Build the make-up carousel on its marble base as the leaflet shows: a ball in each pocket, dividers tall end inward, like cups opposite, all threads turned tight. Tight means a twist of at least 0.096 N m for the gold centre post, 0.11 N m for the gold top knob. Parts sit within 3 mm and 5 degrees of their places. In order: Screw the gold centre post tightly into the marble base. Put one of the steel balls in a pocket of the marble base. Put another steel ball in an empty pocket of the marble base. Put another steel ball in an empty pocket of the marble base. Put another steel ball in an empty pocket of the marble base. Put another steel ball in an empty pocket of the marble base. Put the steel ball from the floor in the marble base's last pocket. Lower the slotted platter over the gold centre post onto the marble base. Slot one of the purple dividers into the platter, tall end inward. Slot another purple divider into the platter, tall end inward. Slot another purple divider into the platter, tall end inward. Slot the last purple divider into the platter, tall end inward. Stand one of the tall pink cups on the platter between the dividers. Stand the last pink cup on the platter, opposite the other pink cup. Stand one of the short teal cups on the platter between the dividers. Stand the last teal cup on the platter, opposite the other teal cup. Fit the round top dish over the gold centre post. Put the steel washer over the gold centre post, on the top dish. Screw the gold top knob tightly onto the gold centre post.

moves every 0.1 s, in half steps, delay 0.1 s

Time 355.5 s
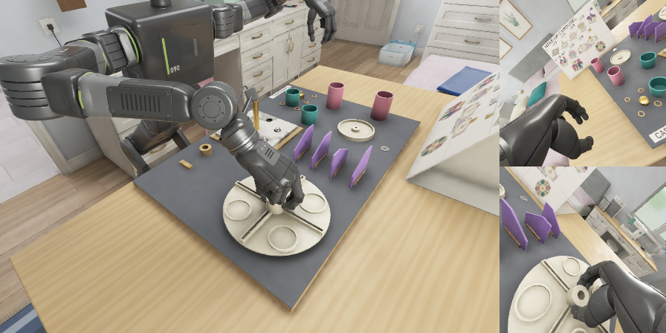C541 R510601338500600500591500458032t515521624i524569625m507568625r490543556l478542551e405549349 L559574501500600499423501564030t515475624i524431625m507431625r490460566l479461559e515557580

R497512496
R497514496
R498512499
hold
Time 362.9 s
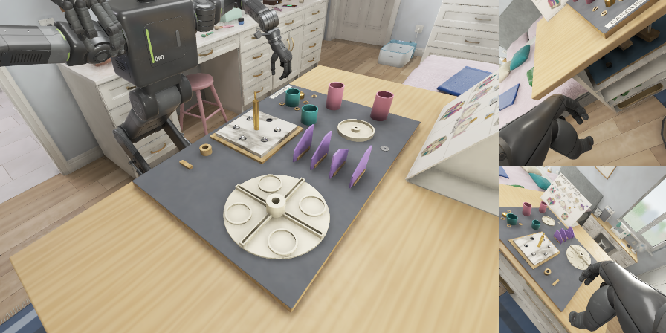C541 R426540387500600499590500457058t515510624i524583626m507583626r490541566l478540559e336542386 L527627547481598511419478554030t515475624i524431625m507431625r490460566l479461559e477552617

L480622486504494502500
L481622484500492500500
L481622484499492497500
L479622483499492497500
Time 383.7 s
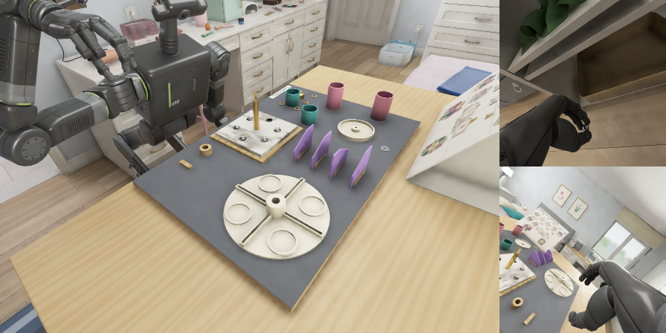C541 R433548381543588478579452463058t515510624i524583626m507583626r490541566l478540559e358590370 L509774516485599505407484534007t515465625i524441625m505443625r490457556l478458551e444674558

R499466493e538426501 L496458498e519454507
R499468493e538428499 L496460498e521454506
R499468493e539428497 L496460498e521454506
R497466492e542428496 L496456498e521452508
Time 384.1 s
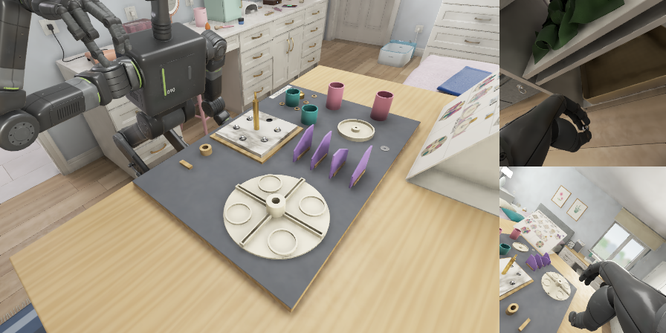C541 R433540381543588478579452463058t515510624i524583626m507583626r490541566l478540559e354581374 L509766516485599505407484534007t515465625i524441625m505443625r490457556l478458551e443665557

R500466491e544426497 L496458500e521452508
R500466491502498501500e545426495 L496458500e521452508
R500468491e545428495 L495460497502502501500e521454506
R500468491e547430494 L495458497e521454508
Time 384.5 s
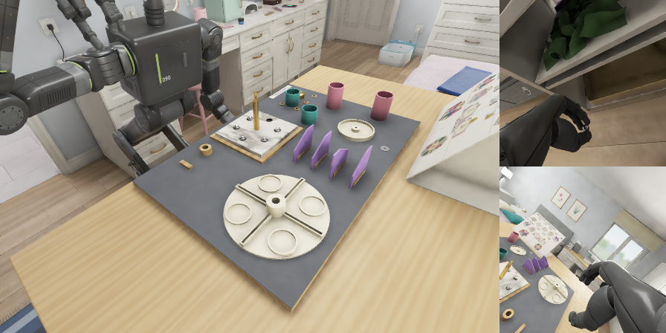C541 R433533381543588478579452463058t515510624i524583626m507583626r490541566l478540559e351572376 L509758517485599505407484534007t515465625i524441625m505443625r490457556l478458551e443656556

R500468491502500501500e547432494 L495460497e523454507
R502468492e550430494 L494460499e523452507
R502472492e545432495 L494464499e526452502
R503482490e540442495 L494472499t499488496m500507496e530456499
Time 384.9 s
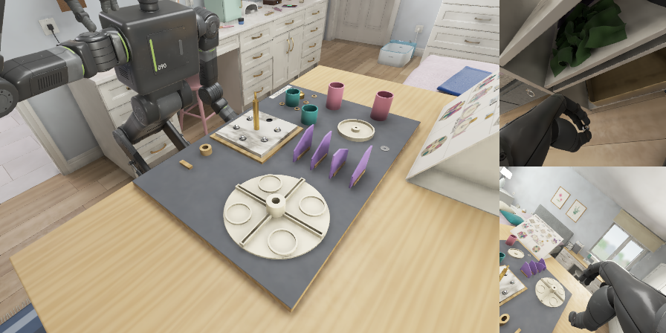C541 R434523380542588478580453463058t515510624i524583626m507583626r490541566l478540559e349562378 L508749517485599506408484535007t515465625i524441625m505443625r490457556l478458551e442647555

R501494489e545456491 L495484497502500501500e528470503
R501506489504500502500e554470486 L495496497e525488508
Re563478482 Lt499492498i499504499m501505498e523500512
hold
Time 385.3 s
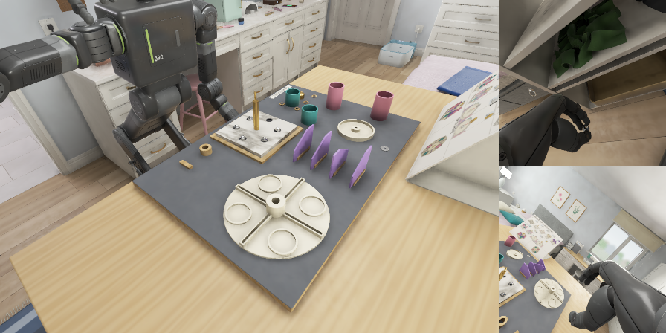C541 R434521380541588479580453462058t515510624i524583626m507583626r490541566l478540559e346557380 L507747518484599506408483534007t515465625i524441625m505443625r490457556l478458551e443641552

hold
hold
R498508495 L497496496
R506518492 L498486499
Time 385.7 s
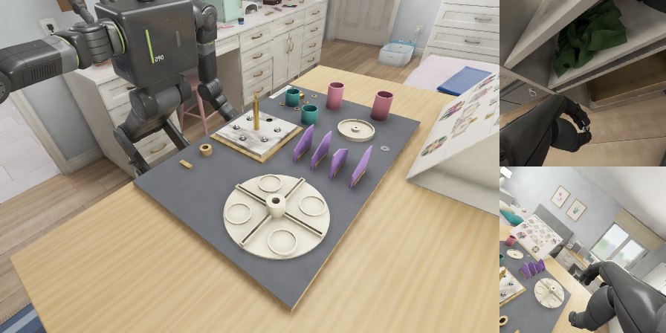C541 R434521380541589479580453462058t515510624i524583626m507583626r490541566l478540559e346557380 L507747518484599506408483534008t514466625i524442626m507443625r490457556l478458551e443641552

R517530488504498502500 L501472503
R529544486505498507500 L505446512499502502500e517486569
R538552486506498510500 L510422516501504503500t500490497l500500501e523478594
R546556485507498512500 L510406521501506503500
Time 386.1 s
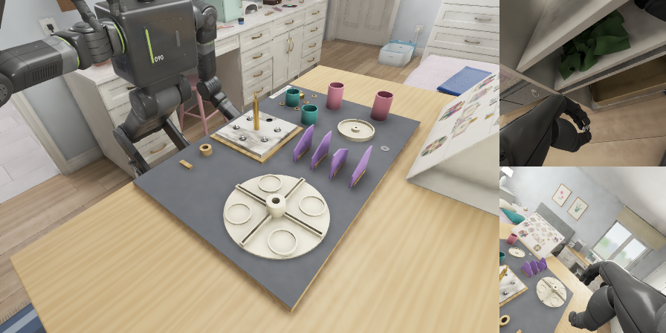C541 R438526379539590480581456462058t515510624i524583626m507583626r490541566l478540559e347558379 L509739520484598506408483535008t514466625i524442626m507443625r490457556l478458551e441640557

R546558485507498512500 L508400520500506504500t501488496m499506497
R544558484507500512500 L509398522500508504500i499505498m499507497l501500500
R544558484507500512500 L511398523500508504500t501487496
R544556484509500513500 L511400523503508504500t501488496
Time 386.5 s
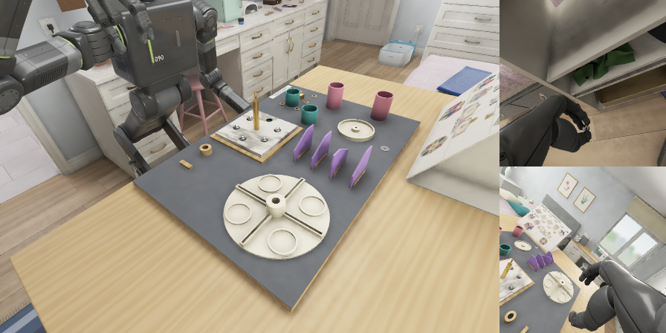C541 R447536377531594484585465460058t515510624i524583626m507583626r490541566l478540559e353560378 L511719525482598508410481538008t515465625i524441625m506443625r490457556l478458551e441635574

R544556484509498513500 L512398521503508504500
R544556484508498515500 L513398520503508504500
R546556485508498515500 L512398517502508505500
R546556485508500515500 L510398516502508505500
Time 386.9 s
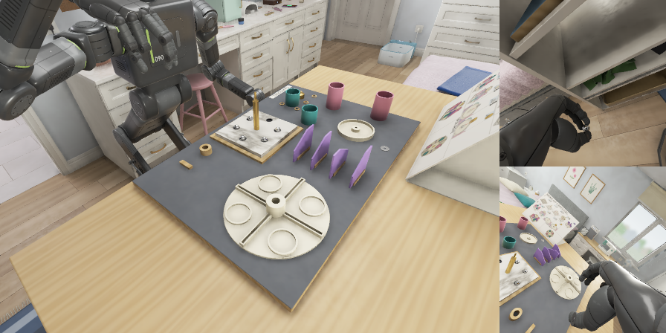C541 R456546375522597489588476459058t515510624i524583626m507583626r490541566l478540559e361562376 L513698530481598510412479542008t515465625i524441625m506443625r490457556l478458551e444629586

R546556485508500515500 L509398513502508505500
R543556486508498515500 L510396512502508505500
R543556486507498512500 L511398510502510505500
R543556486507500512500 L510398507503510504500
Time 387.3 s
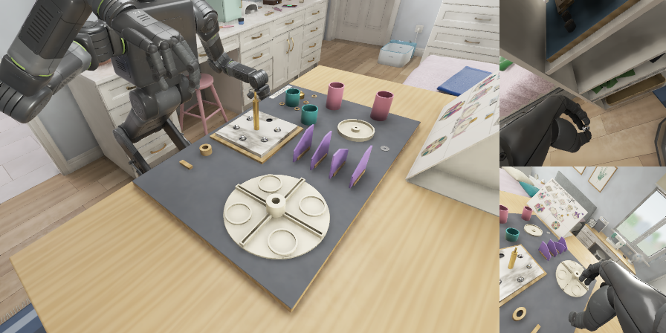C541 R464556373512599495590487459058t515510624i524583626m507583626r490541566l478540559e370563375 L516677533479597511415476547008t515465625i524441625m506443625r490457556l478458551e451622595

R545556486505500512500 L509398504503512504500
R545556486505500512500 L508396502503512504500
R543554486506498510500 L509396500503512504500
R533544487505500507500 L508398497503512504500
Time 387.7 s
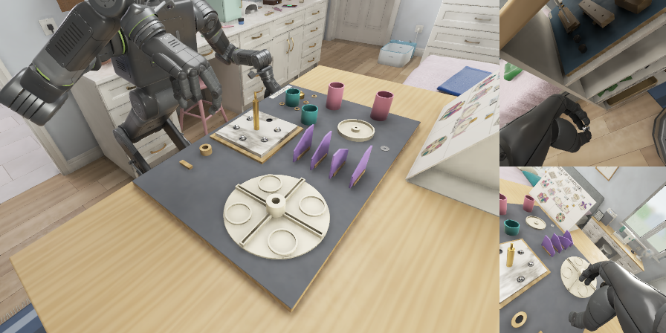C541 R472565371504600498591495459058t515510624i524583626m507583626r490541566l478540559e378565375 L517659535478597514419474552008t515465625i524441625m506443625r490457556l478458551e461614601

R522532491 L509396495503514504500
R510518494 L506396496503514504500
R502508496500500500500 L507394495503514504500
L507394495503514504500
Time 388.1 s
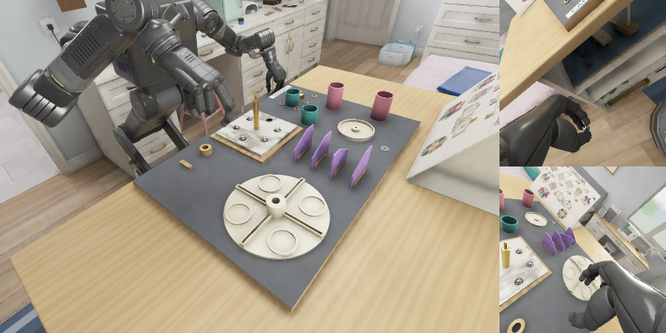C541 R477571370501600500591499459058t515510624i524583626m507583626r490541566l478540559e383567376 L520636536478596517424472559008t515465625i524441625m506443625r490457556l478458551e473606604

L510394494501514503500
L509394491501512503500
L508392488501512503500e540440509
L508394479499514502500e537428511
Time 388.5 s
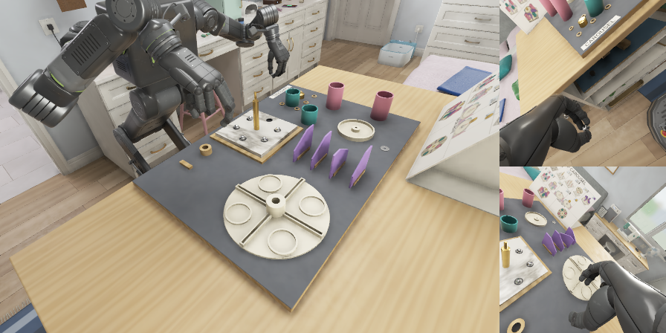C541 R477571370501600500591499458058t515510624i524583626m507583626r490541566l478540559e383567376 L521615536479596520430471565008t515465625i524441625m506443625r490457556l478458551e486595604

L509396469495516497500e529438505
L509400455491516496500m500508496
L508406444490514493500
L508416430488514492500
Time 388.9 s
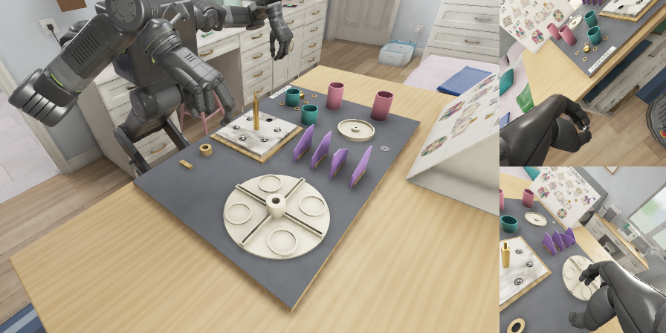C541 R477571370501600500591499458058t515510624i524583626m507583626r490541566l478540559e383567376 L523596531482597519437474573008t515465625i524441625m506443625r490457556l478458551e497575604

L509424419488516492500
L509436411488514492500
L509446404488514492500
L507456401488512492500
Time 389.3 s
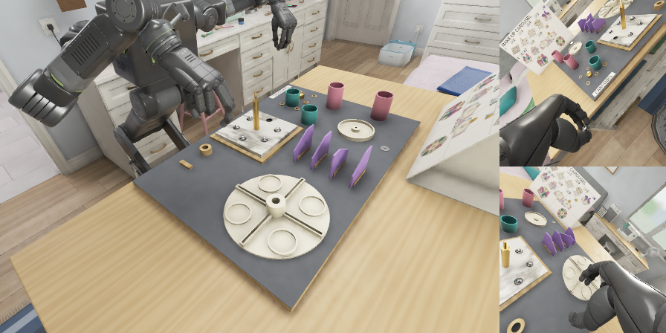C541 R477571370501600500591499458058t515510624i524583626m507583626r490541566l478540559e383567376 L525583518488598514443482580008t515465625i524441625m507443625r490457556l478458551e504551600

L508462399488512492500
L508464399488512492500
L509466397488512492500
L508466399488512492500
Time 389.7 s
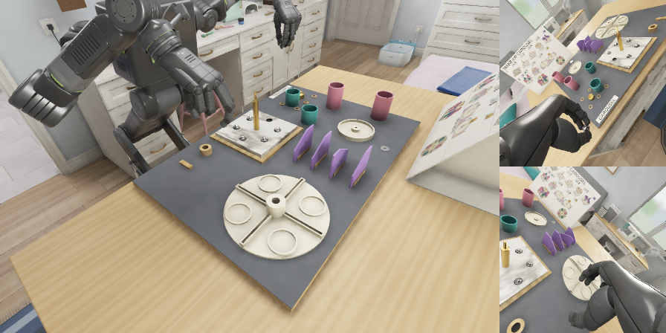C541 R477571370501600500591499458058t515510624i524583626m507583626r490541566l478540559e383567376 L527575496494600507451490587008t515465625i524441625m507443625r490457556l478458551e506528588

L509466402488510492500
L508468408490508493500
L507472419492506494500
L507480441496504496500
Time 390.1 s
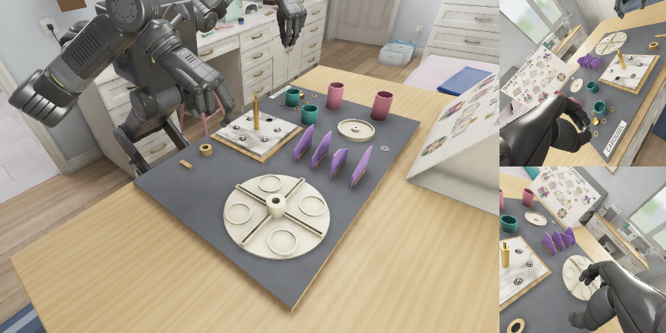C541 R477571370501600500591499458058t515510624i524583626m507583626r490541566l478540559e383567376 L528569477498600502457498590008t515465625i524441625m507443625r490457556l478458551e508515572

L503488462
L501494480498502499500t500491497i500503499m499505497
hold
L498500499498500499500
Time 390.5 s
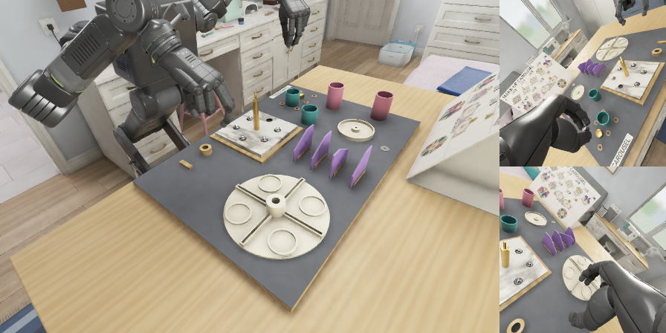C541 R477571370501600500591499458058t515510624i524583626m507583626r490541566l478540559e383567376 L529566470500600500459500591008t515465625i524441625m506443625r490457556l478458551e509512564

Lt500491498m500505498
hold
B503499500
B513497500
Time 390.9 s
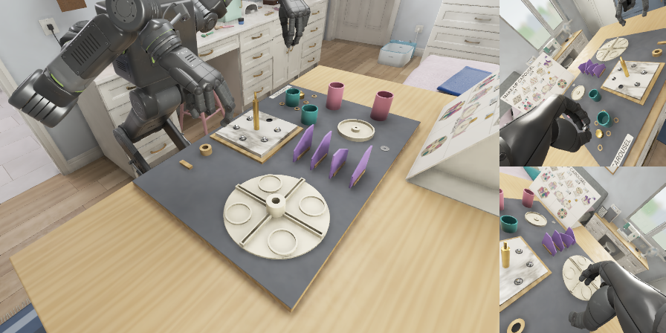C541 R477571370501600500591499459058t515510624i524583626m507583626r490541566l478540559e383567376 L529566470500600499458500591008t515465625i524441625m506443625r490457556l478458551e509512565

B527494500
B540491500
B547489500
B550489501
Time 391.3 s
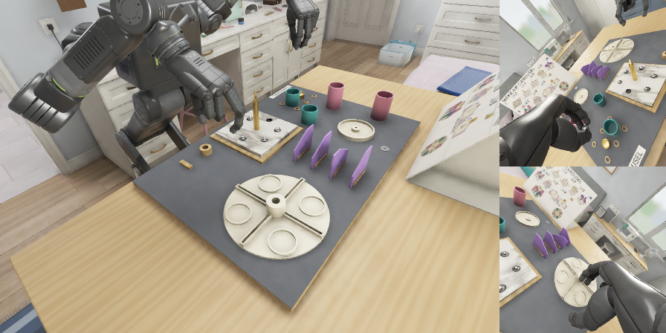C541 R485571360501600500591499458058t515510624i524583626m507583626r490541566l478540559e389567367 L536566460500600499458501591008t515465625i524441625m506443625r490457556l478458551e515512556

B547490501
B539491500
R493500505500498500500 B525494500
B512497500
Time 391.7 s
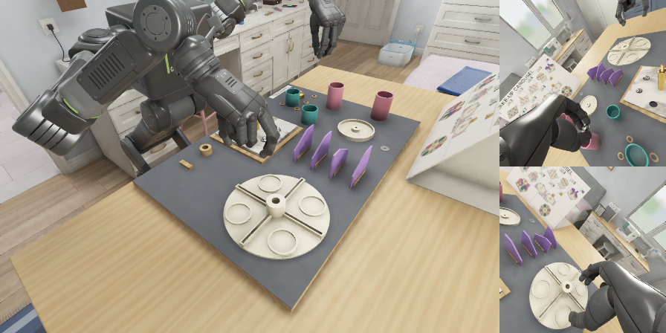C541 R497572344500600500591500459058t515510624i524583626m507583626r490541566l478540559e401567351 L549567444499600500458500591008t515465625i524441625m506443625r490457556l478458551e527512541

hold
hold
R499504497
hold
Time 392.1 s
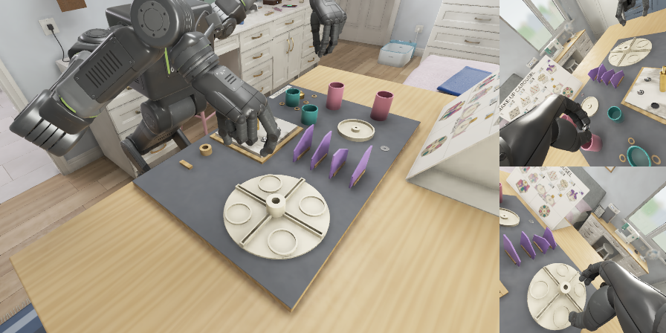C541 R497571344501600500591499459058t515510624i524583626m507583626r490541566l478540559e402567349 L548566445500600499458501591008t515465625i524441625m506443625r490457556l478458551e529512539

hold
hold
hold
L496496500
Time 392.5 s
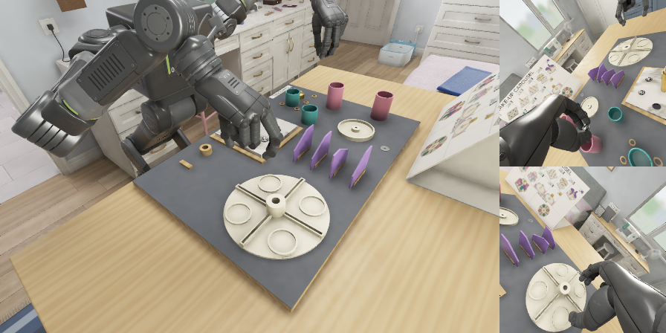C541 R498572343501600500591500459058t515510624i524583626m507583626r490541566l478540559e403567349 L549567443500600500458500591008t515465625i524441625m506443625r490457556l478458551e529512538

hold
hold
R502508496500500500500 L484510492500502500500
R508520493 L470520485500504500500
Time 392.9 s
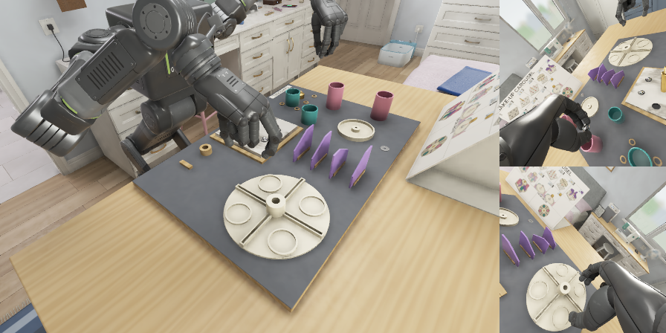C541 R497571343501600500591499459058t515510624i524583626m507583626r490541566l478540559e403567349 L549566444500600499458500591008t515465625i524441625m506443625r490457556l478458551e529512538

R521542490 L448536474500510500500
R532564485 L434550463500514500500
R540582482500502500500 L426562456500518500500t501491497i498504499
R544590479 L422566455501520498500
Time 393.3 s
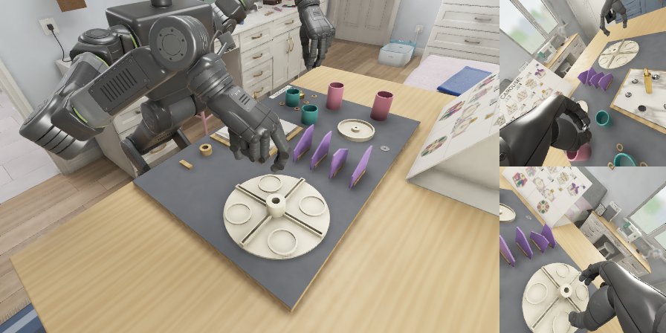C541 R502580341501600500591499459058t515510624i524583626m507583626r490541566l478540559e405569349 L539574438499600500465500594008t515465625i524441625m506443625r490457556l478458551e529510534

R536584482 L421566456501522498500
R526570488500500500500 L418566457500524500500t500490497i499506498m500506498e531540491
R512550493 L418568457500524500500t500491497m500505498e547566490
R505534498 L425568458500522500500t500490497e550574489
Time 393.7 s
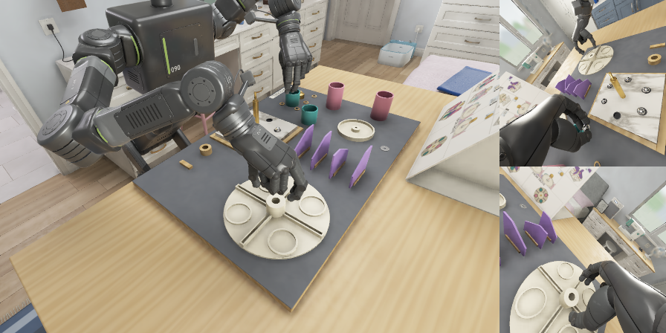C541 R509594338500600500591500458058t515510624i524583626m507583626r490541566l478540559e409575351 L525586431500600500479500598008t516465625i524441626m506444625r490457556l478458551e531509521

R501516498 L435570464500518500500t500491498i499505499e539562488
R498508499 L445570471500512500500e530550493
L464558482e527544513
L480542490500502500500t500491497
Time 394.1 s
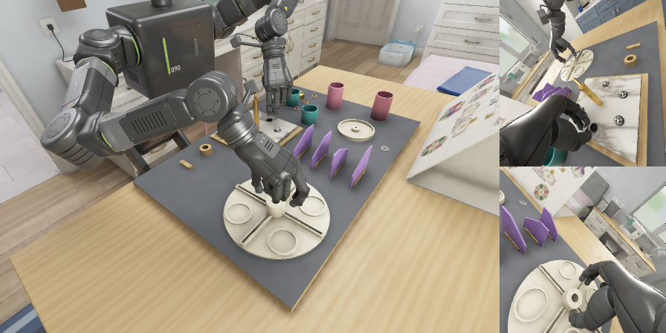C541 R510598338500600499591500458058t515510624i524583626m507583626r490541566l478540559e409577351 L512601424500600501491499600008t516465625i524441626m506444625r490457556l478458551e536518508

L493524496
L494512499500502500500
hold
hold
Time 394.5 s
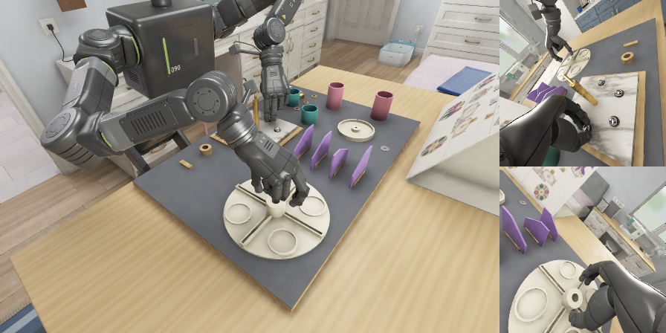C541 R510598338500600499591500458058t515510624i524583626m507583626r490541566l478540559e409577351 L511604423500600500491500600008t516465625i524441626m506444625r490457556l478458551e538522505

Lt500489497i499505498
Lt500494499i499503499m500503499
L496504498t501500500i500499500m500501500
Lt500501500m500499500
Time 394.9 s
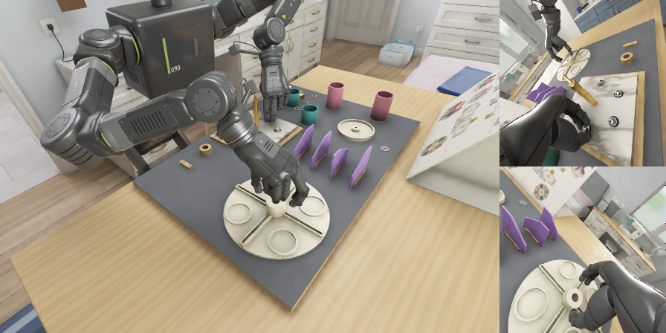C541 R510598338500600499591500458058t515510624i524583626m507583626r490541566l478540559e409577351 L511604423500600500492500600008t515465625i524441626m506443625r490457556l478458551e538522505

L496504498t500502500i500498500m500498500
Lt500503500i500498500
Lt500504500i500497500m500497500
L496502498t500509500i500492500m500491500r500502503l500501501
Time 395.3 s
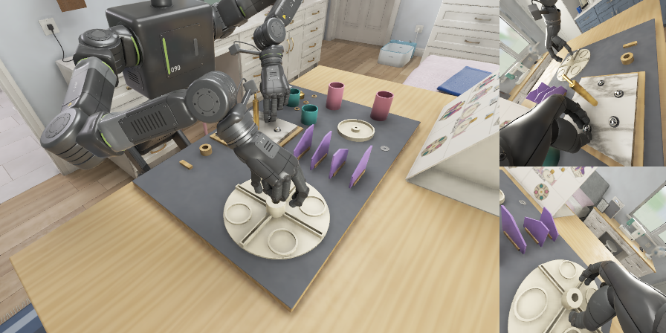C541 R510598338500600500591500458058t515510624i524583626m507583626r490541566l478540559e409577351 L511604423500600500492500600012t515467625i524439626m506441625r490457556l478458551e538522505

Lt500510500i500491500m500492500r500501503l500502505
L496494498t500508499i500494499r500502506l500501504
L496482498t500501500i500499500l500501503
L501460498t500498500i500502500l500500502e502494572
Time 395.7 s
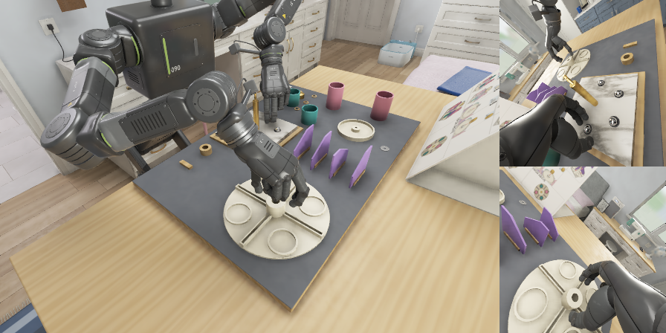C541 R510598338500600499591500458058t515510624i524583626m507583626r490541566l478540559e409577351 L511604423500600500492500600029t515476625i524431626m506433625r490458560l478460555e538521505

L508434502501496498500r500500502e506500588
L528418507500488500500r500500502l500500502e506502606
L551416514500482500500e503502615
L570428521500478500500r500500502l500500502e502510617
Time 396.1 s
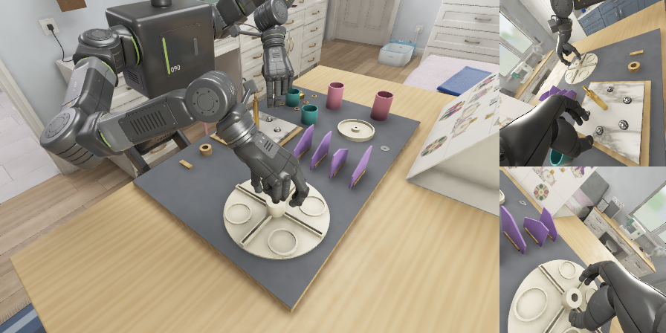C541 R510597338500600499591499458058t515510624i524583626m507583626r490541566l478540559e409577351 L514590424500600500488500599026t515474625i524433626m506433625r490459564l478460557e536517510

L583438526500474500500e504522614
L589448528500472500500l501500501e505530607
L590452527501474498500r500501501l501501501e505532598
L584454524501478498500
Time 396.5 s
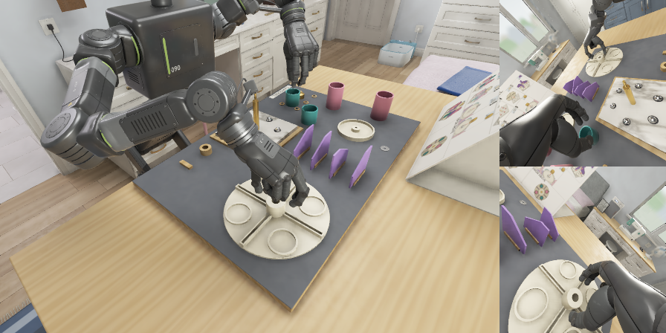C541 R510598338500600500591500458058t515510624i524583626m507583626r490541566l478540559e409577351 L531578430500600499471501596026t515474625i524433626m506433625r490459565l478460559e535515522

L576460522503480499500
L556468517500486500500
L537478511500492500500
L520488505501496498500
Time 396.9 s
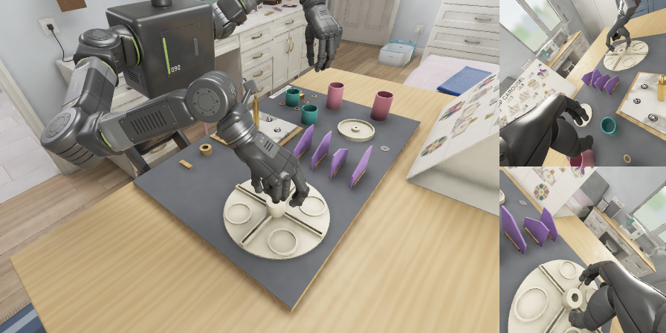C541 R510598338500600499591500458058t515510624i524583626m507583626r490541566l478540559e409577351 L545571434499600500460500592026t515474625i524433626m506433625r490460566l479461559e534516529

L506496501501498498500
L499498497
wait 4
L497500496
hold
L496500496
hold
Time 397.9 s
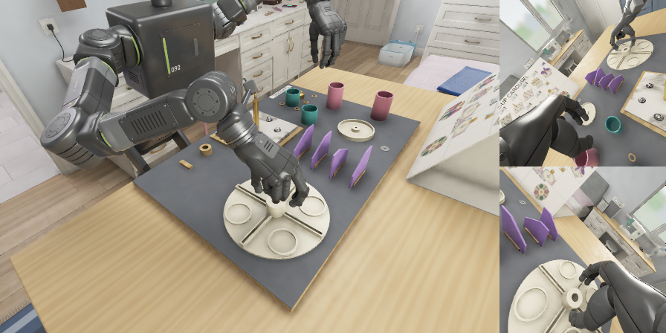C541 R510598338500600499591500458058t515510624i524583626m507583626r490541566l478540559e409577351 L547569435500600500459500591026t515474625i524433626m506433625r490460566l479461559e534516530

L497500496
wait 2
L498500499
L500498504500498500500
L504496511500494500500
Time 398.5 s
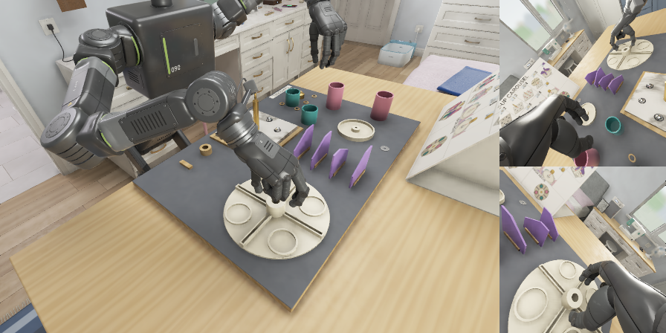C541 R510598338500600499591500458058t515510624i524583626m507583626r490541566l478540559e409577351 L547569434500600500459500591026t515474625i524433626m506433625r490460566l479461559e534516529

L507494517501490503500
L511494523501488503500
L514492531501486503500e494524571
L514490538501482503500e489522577
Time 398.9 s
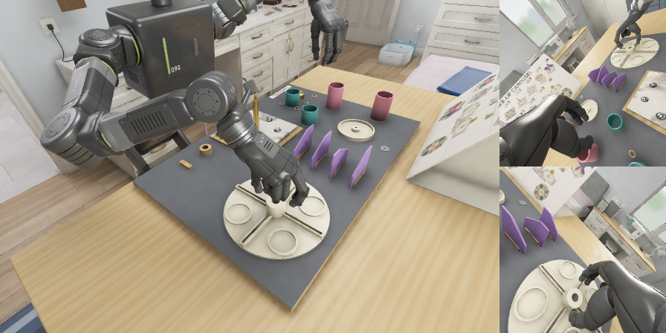C541 R510598338500600499591500458058t515510624i524583626m507583626r490541566l478540559e409577351 L548569437499600500455500589026t515474625i524433626m506433625r490460566l479461559e534516532

L514488543500480504500e487524581
L516488548499478506500e488532583
L518486554498474508500e485534589
L515488559497472510500e482538591
